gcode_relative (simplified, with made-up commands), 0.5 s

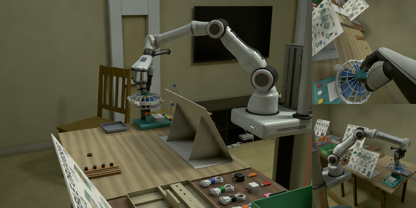R 588 -381 230, 1 2 -100, 71 70 2, 35, tips 21 37 177, 34 92 178, 9 94 178, -14 57 94, -30 56 85. Base. Camera 1097 1403 631, -29 -92 -26, -95 31 -1

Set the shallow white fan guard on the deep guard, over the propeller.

G91 G1 X0.6 Y-1.2 Z-12.0 A-0.4 B0.2 C-1.3 S58.1
M100 (thumb) -0.3 -1.8 0.3
M100 (index) 0.0 5.8 0.0
M100 (middle) 0.0 5.4 0.0
